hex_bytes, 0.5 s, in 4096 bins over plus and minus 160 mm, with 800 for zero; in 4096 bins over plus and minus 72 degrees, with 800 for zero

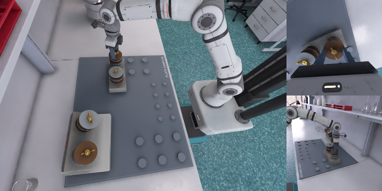R -105 552 548, -1 100 1, 19 -1 98, 56. Base. Camera 710, 9 89 45, 99 -10 0

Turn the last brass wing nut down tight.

806800805800800800ED3800800800
